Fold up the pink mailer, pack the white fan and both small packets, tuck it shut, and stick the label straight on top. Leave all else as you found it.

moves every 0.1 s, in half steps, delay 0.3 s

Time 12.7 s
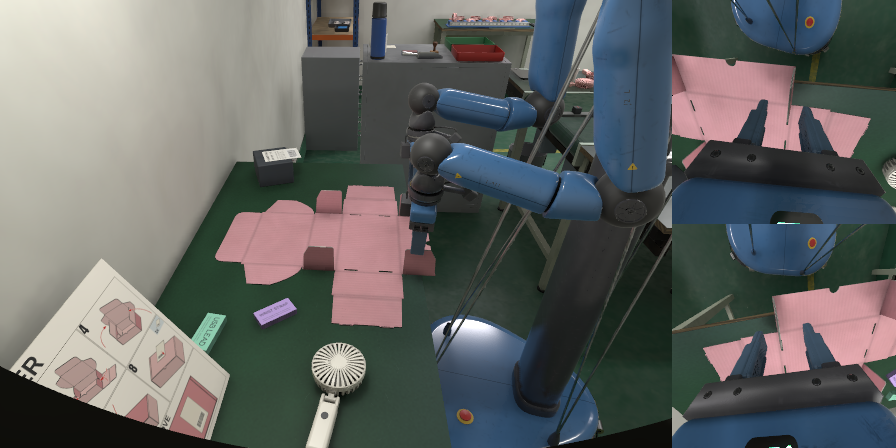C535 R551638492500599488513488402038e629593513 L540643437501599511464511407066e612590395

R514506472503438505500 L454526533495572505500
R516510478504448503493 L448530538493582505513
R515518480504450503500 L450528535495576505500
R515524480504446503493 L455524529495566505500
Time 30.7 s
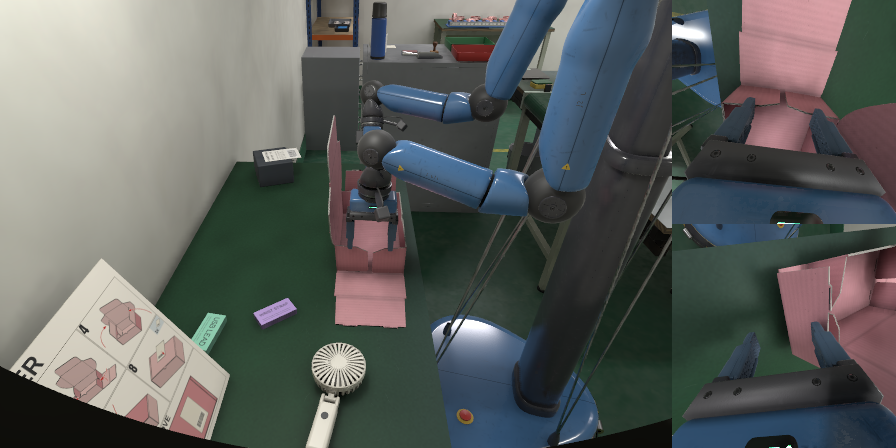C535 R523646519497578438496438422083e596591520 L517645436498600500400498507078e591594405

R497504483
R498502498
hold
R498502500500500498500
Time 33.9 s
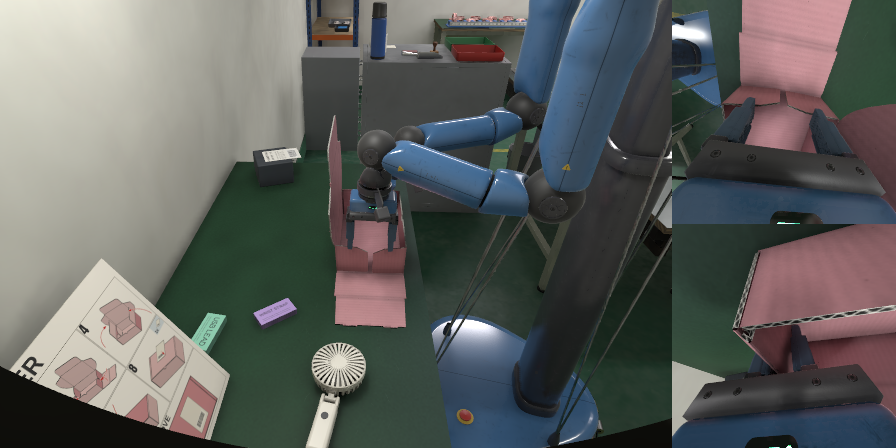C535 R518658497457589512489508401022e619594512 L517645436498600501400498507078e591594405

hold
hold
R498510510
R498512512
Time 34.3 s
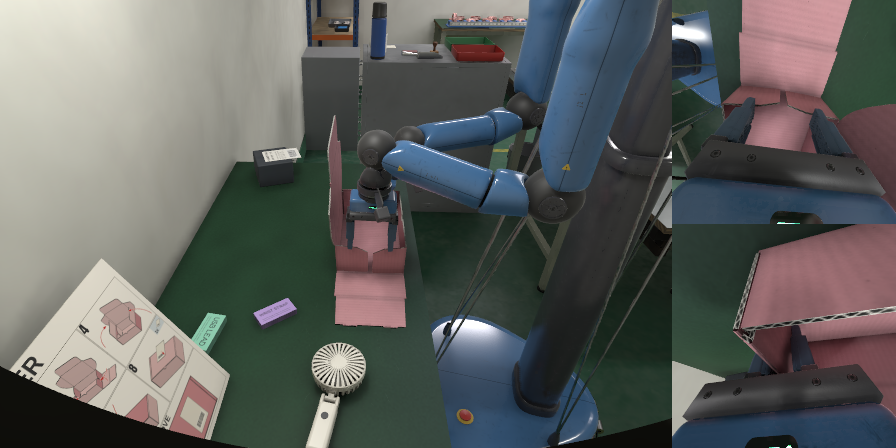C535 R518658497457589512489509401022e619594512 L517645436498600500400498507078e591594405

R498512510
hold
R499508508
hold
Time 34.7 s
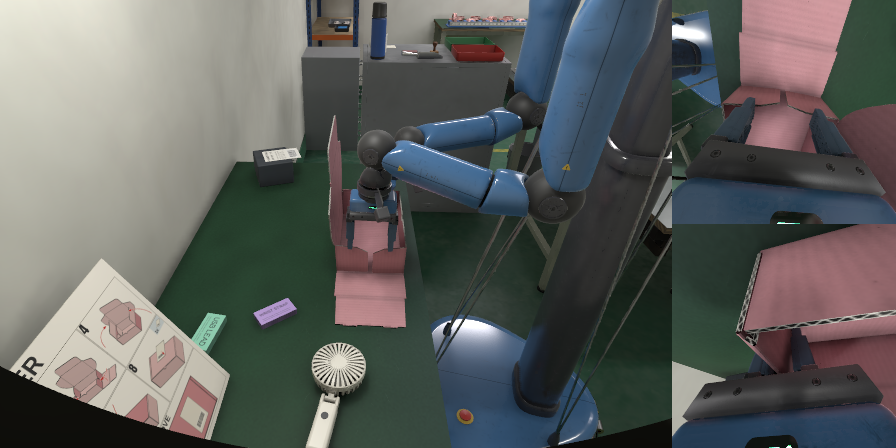C535 R518658498457589512489508401023e619594512 L517645436498600501400498507078e591594405

R498502502500500500500 L498502502500500500500
hold
hold
L498502500
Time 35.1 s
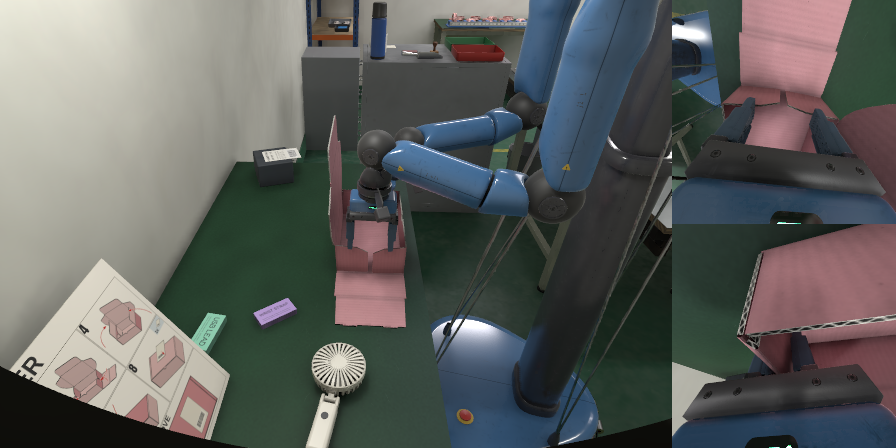C535 R518659498456589512490508401022e619594512 L517645436498600500400498507078e592594405

hold
R501508504 L498506500500500498500
R505518509502500498500 L500512498
R506530511 L500514498499500496500
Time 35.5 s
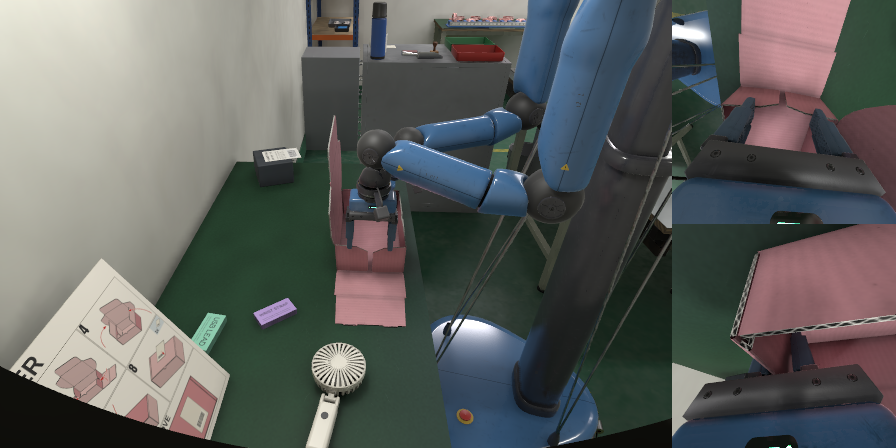C535 R517659498457589512490508401022e619594512 L517645436498600500400498507078e591594405

R506538511
R506540511
hold
hold
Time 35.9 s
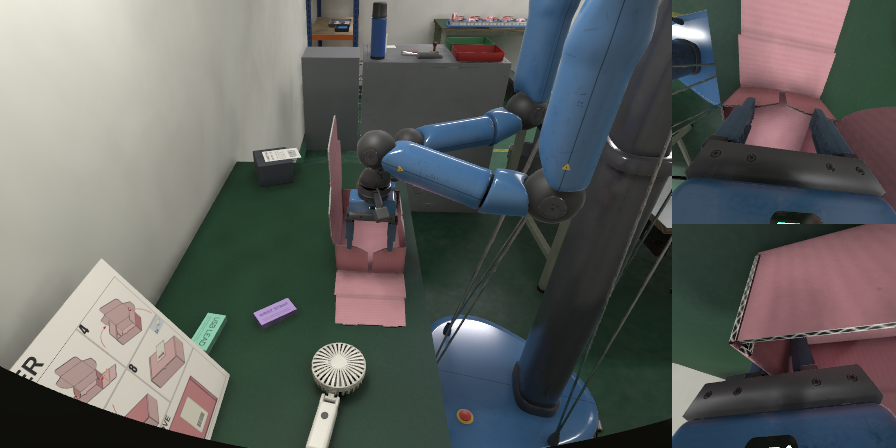C535 R518660498457589513489509401022e618593511 L517645435499600501400499508078e591593405

R504534511502500502500
R503528509
R502520502 L500514500
R502516500
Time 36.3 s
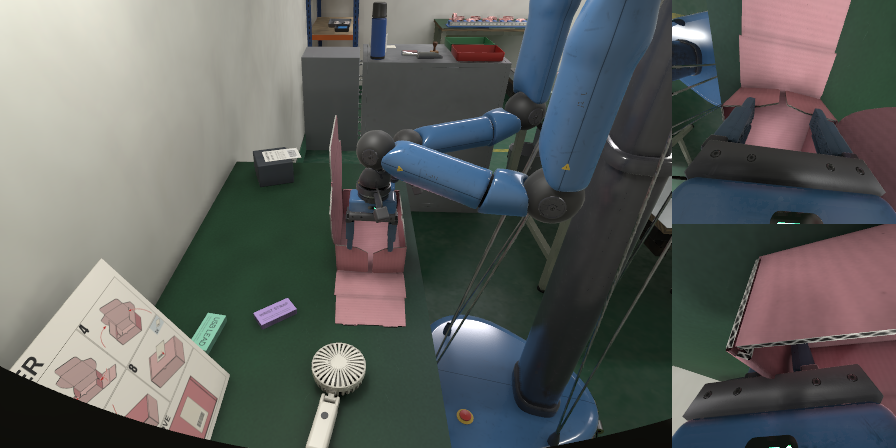C535 R518661498459590513490509401022e617594511 L517645435499600501400499508078e591593405

hold
hold
R502504500
R502492500
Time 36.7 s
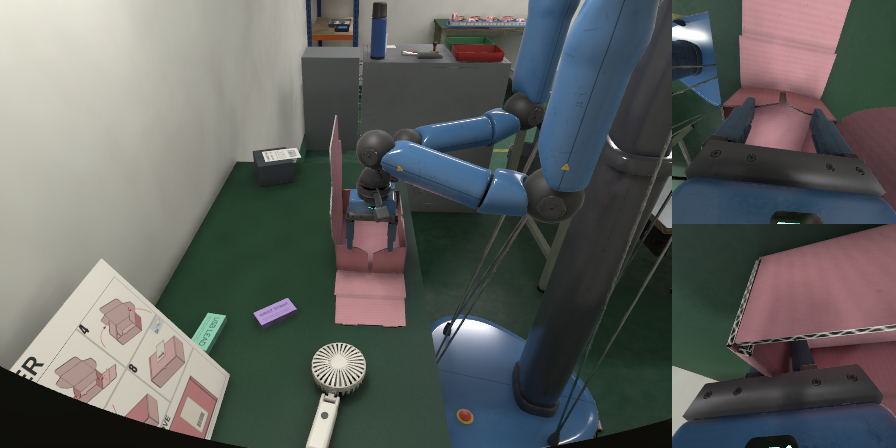C535 R518660498459591513490509401022e617594511 L517645435499600500400499507078e591594405

R499492504
R499500508
R499512508
R499522506
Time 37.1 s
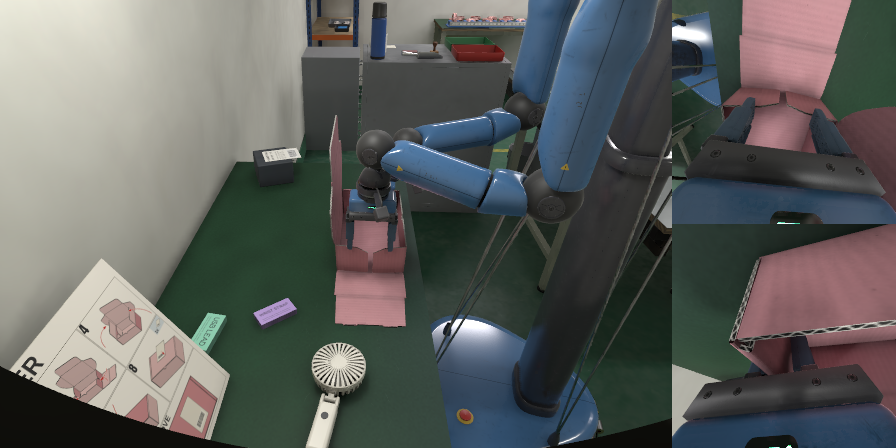C535 R518659498459590513490509401022e619594512 L517645435499600500400499507078e591594405

R499532506
R499538506
R499534506
hold
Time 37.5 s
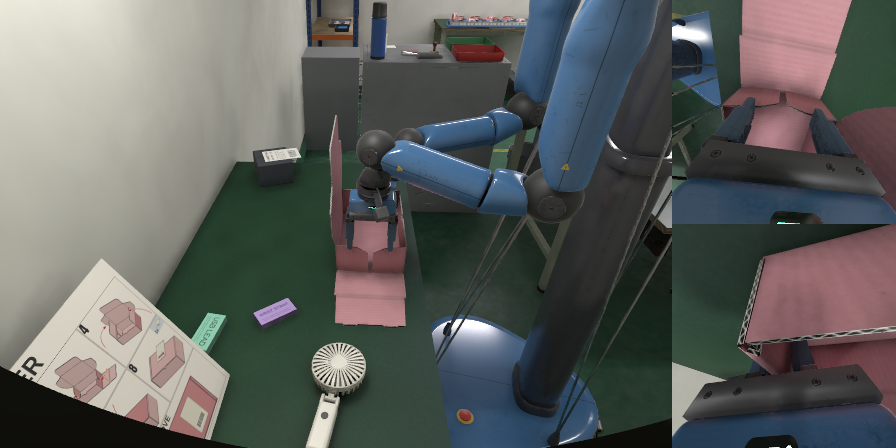C535 R518660499458590513490509401022e619593512 L517645435499600500400499507078e591593405

hold
hold
R496522501
R496516497
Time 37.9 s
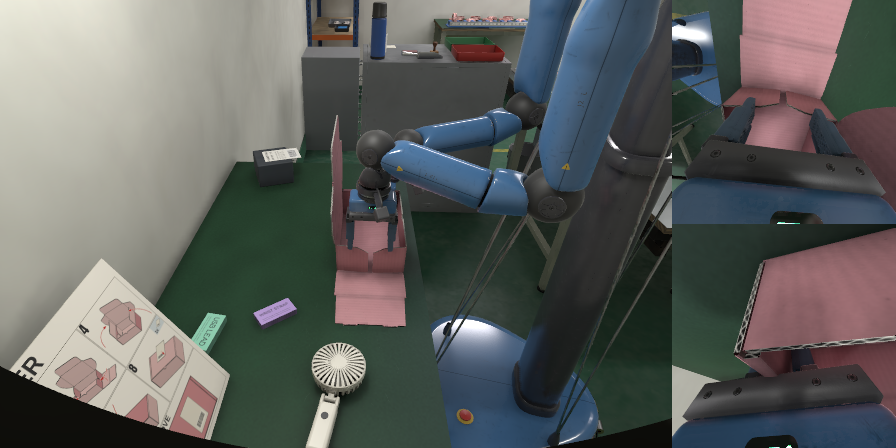C535 R519661499459590513490509401022e618594511 L517645435499600500400499507077e591593405

R496514497
hold
L498514500500500498500
R496516499
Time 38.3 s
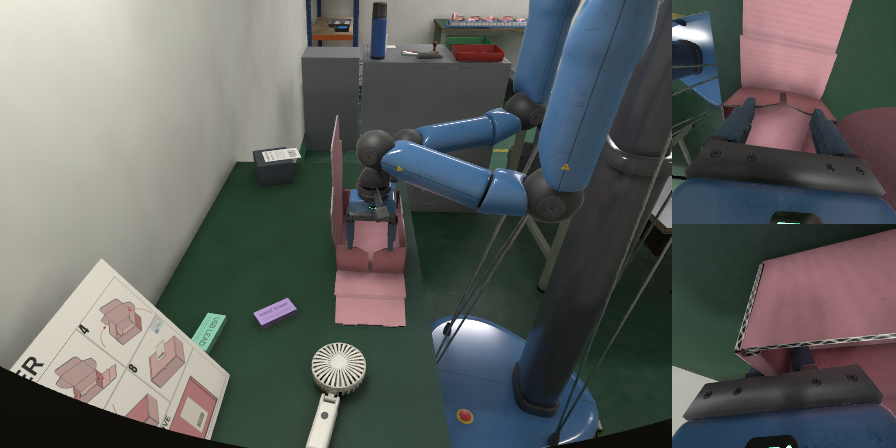C535 R519661498459591512490509401022e618594511 L517645436499600500400499507077e591594405

L499508496500496498495
L503482480500482498500
L508456463500468498476
L507462455500460500500
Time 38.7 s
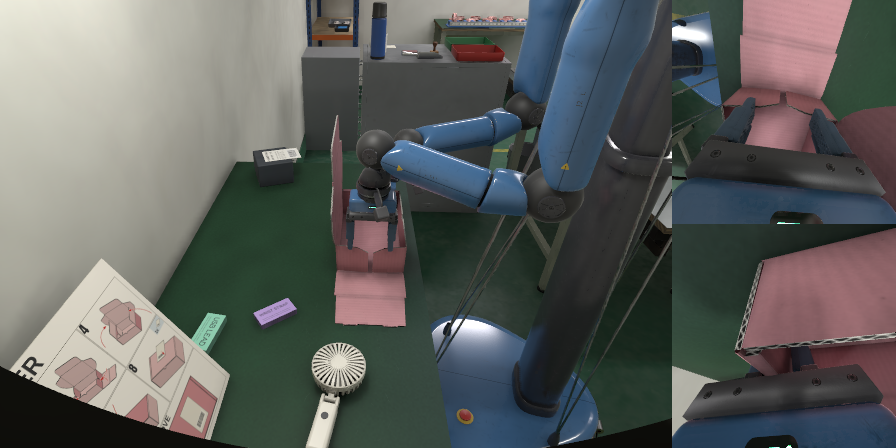C535 R519661498459590512490509401022e618594512 L517645436499600500400499507077e591594405

L508486449500454498488
L508504438500444498500
L505514430498436500484
L500518433498442500500
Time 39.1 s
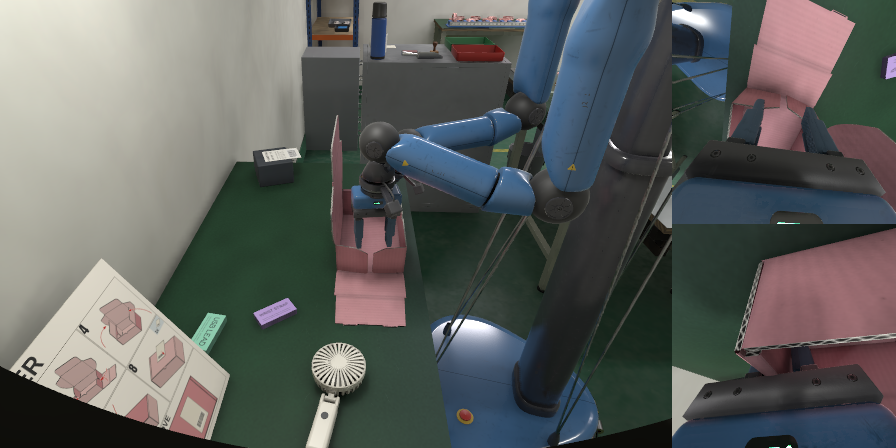C535 R518661498459590512490509401022e618594512 L519638427500600500402500482047e595593405

L497520443498450500489
L492526446498448500500
L487532443500444500487
L484534445500444500500
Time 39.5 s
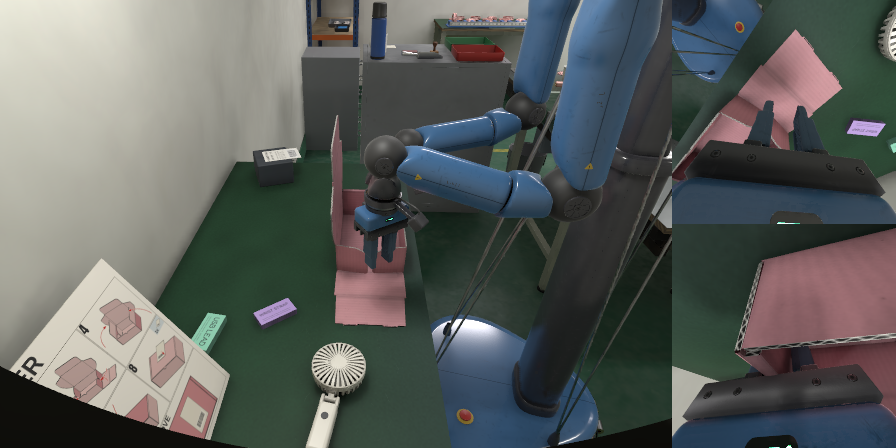C535 R518661498459590512491509401022e618594512 L520641412500600500422500438021e599593406

L484534447498444500500
L482542432498428500500
L482548420500416500500
L488532446500444500500
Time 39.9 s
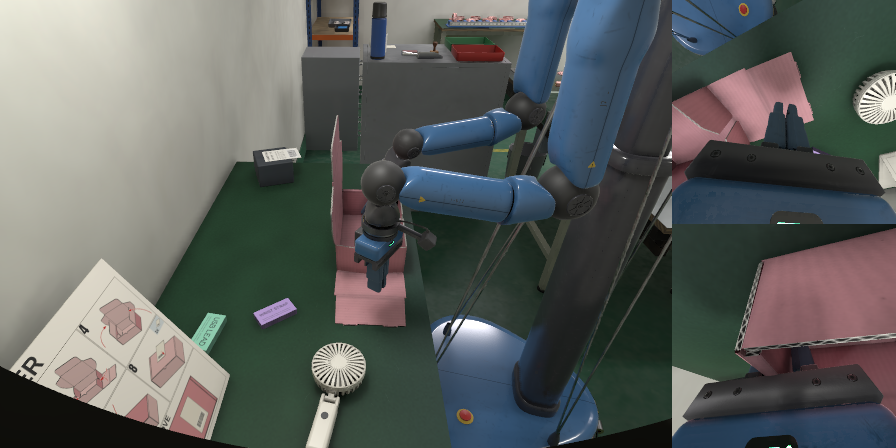C535 R518661498459590512491509401022e618594512 L518647401500600501450501413006e597593407

L495512481498480500504
L498502500498498500504
L498500502498502500504
L498500500500502500504
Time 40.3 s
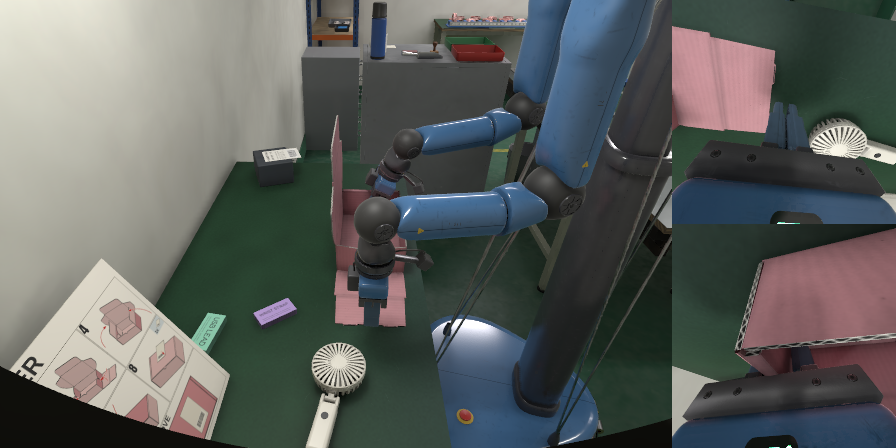C535 R518661498459590512491509401022e618594512 L515655388500600501494501400006e592594408

L498502500
L498502500500500500497
hold
hold
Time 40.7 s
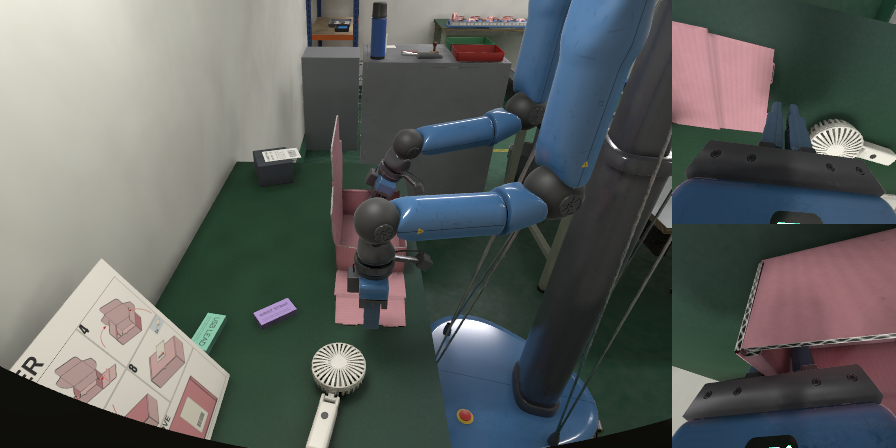C535 R518661498459590512491509401022e618594512 L515655388500600500494500400010e593594408

hold
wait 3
L497524506500500498500
L496546512
L496546510
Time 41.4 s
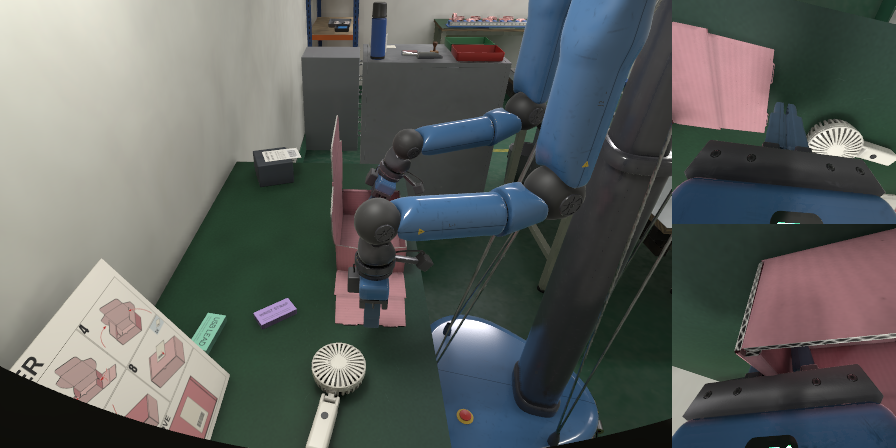C535 R518661498459590512491509401022e618594512 L516655389500600500494500400004e593593408

L497532508
L498516510
L500506512
L498498510
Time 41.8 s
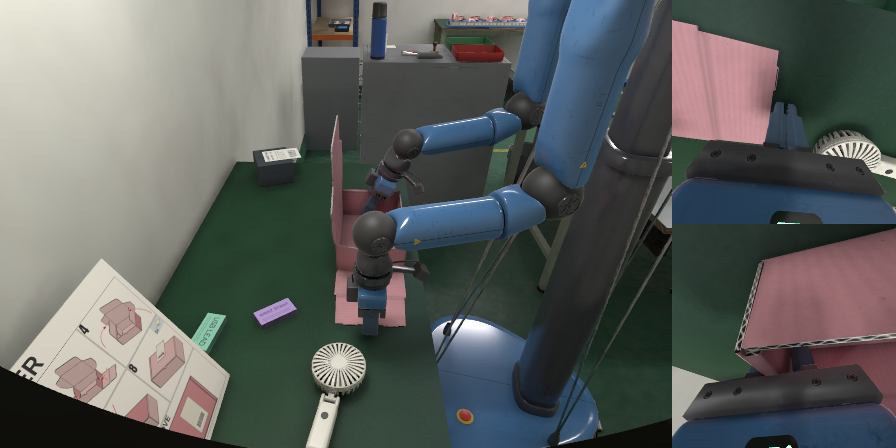C535 R518661498459590512491509401022e618594512 L515664391501600500494500400004e592594407

L499492506
L499484506
L499476508
L498468514504500499500
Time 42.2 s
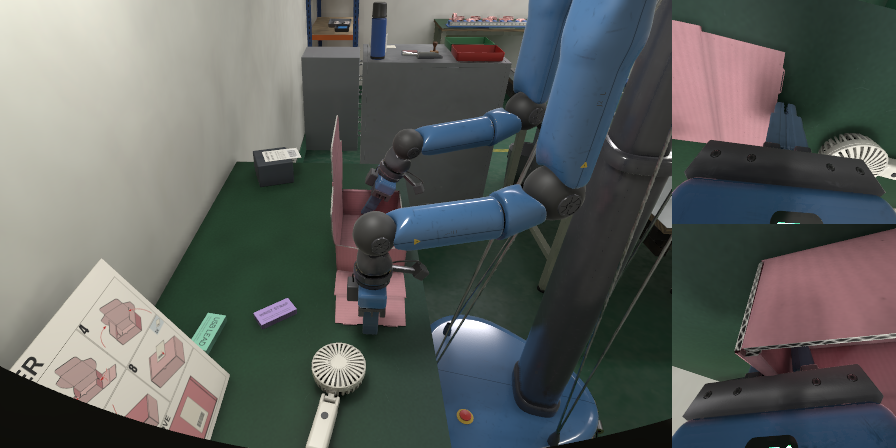C535 R518661498459590512491509401022e618594512 L515663392500600500494500400003e593594407

L499462520508500499500
L500462528512500500500
L499466532512500500500
L500472536510500500500
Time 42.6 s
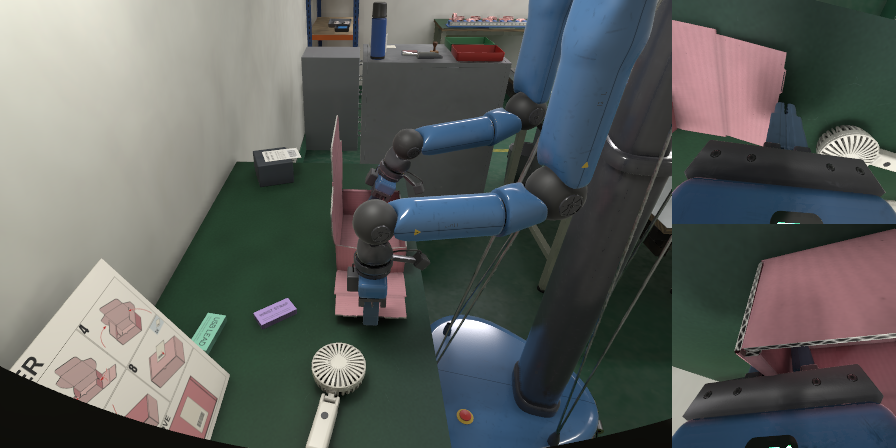C535 R518661498459590512491509401022e618594512 L516656394500600501494502400003e593593407

L499480532508500499500
L497504493
L495530453
L494560448504500499500
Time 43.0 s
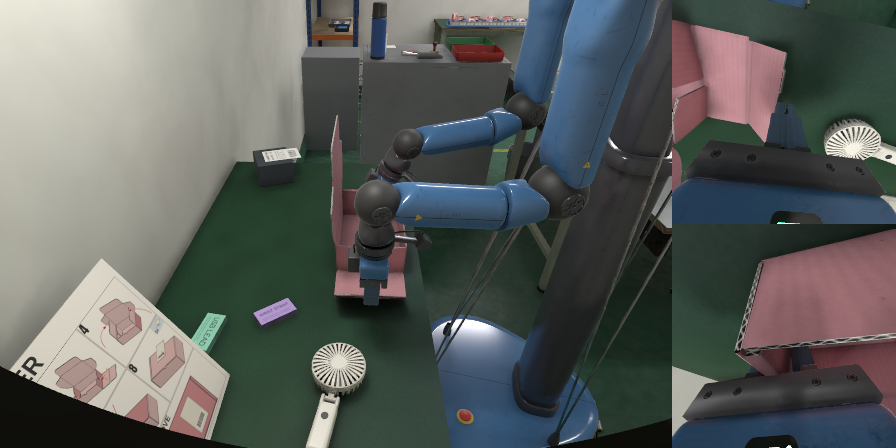C535 R518661498459590512491509401022e618594511 L516648399500600508494508400003e594593407

L495576465504500499500
L498552490510500500500
L499512508514500500500
L500484516516500498500
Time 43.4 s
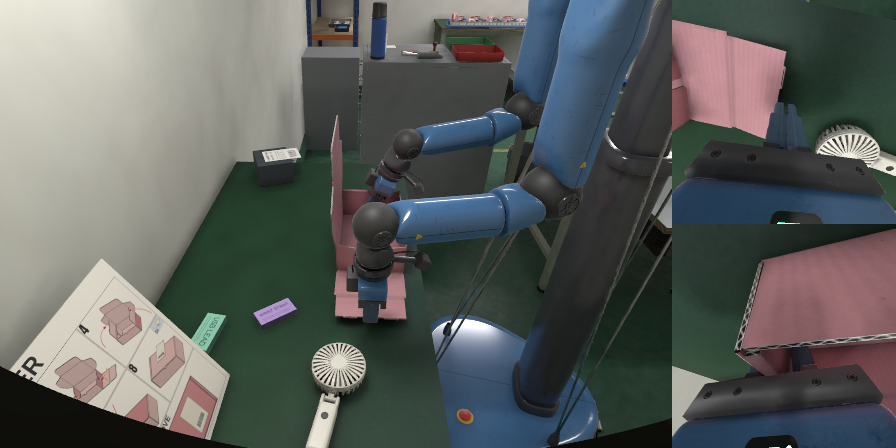C535 R518661498459590512491509401022e618594512 L515660391501599511494511401004e591594407

L499470522516500498512
L498464526514500498500
L499462530514500500533
L500462536516500498500
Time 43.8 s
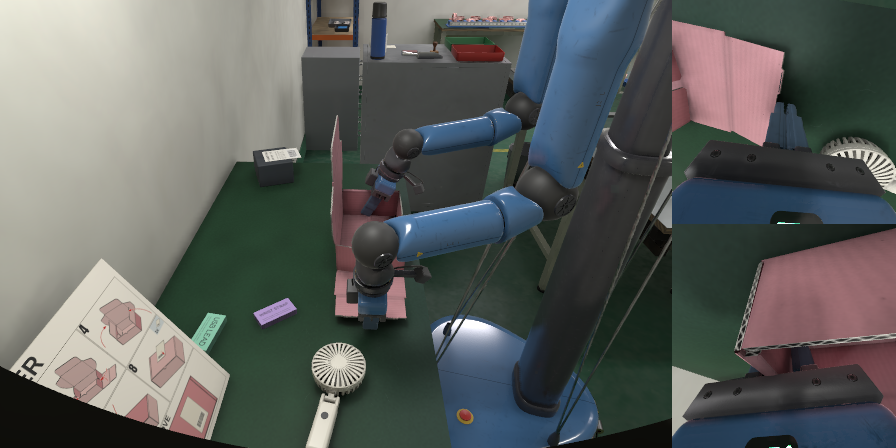C535 R518661498459590512491509401022e618594512 L516657394502597523495523403003e589594407

L501466543523500497538
L499470546531500499500
L500476551539500498527
L501486559543500497500
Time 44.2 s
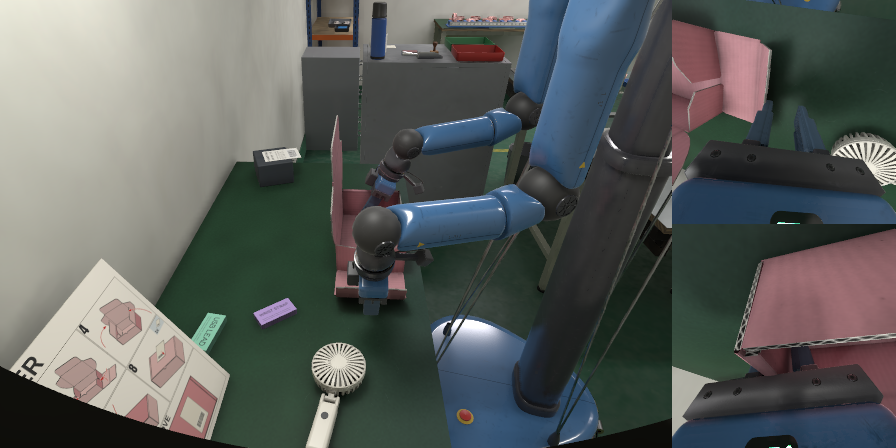C535 R518661498459590512491509401022e618594511 L516649401502594534495534406047e590594407

L500498565545500497515
L501506571547500497500
L501510571543500497500
L501510545527500498500
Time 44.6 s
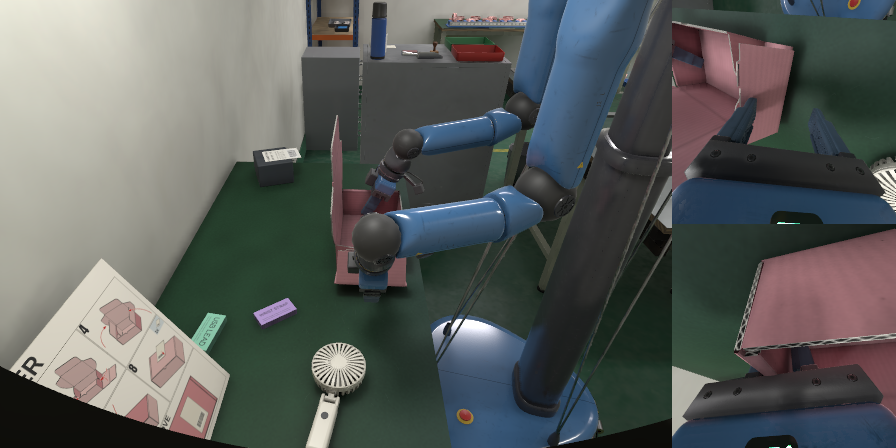C535 R518661498459590512491509401022e618594512 L517646413504579561496562421084e588594407

hold
L498502502
hold
L499502504498500500488
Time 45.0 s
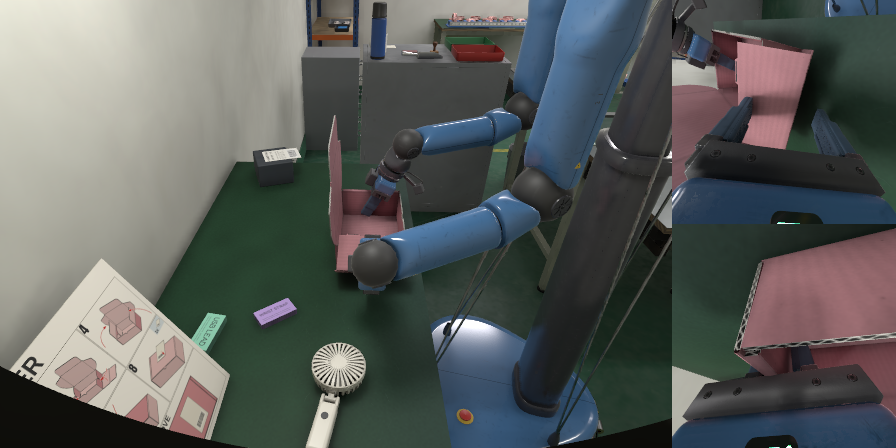C535 R518661498459590512491509401022e618594512 L517647423505564577497577436084e587594406

L501500518494498501500
L503498535486498500476
L504494539476500500500
L503490535467500501495
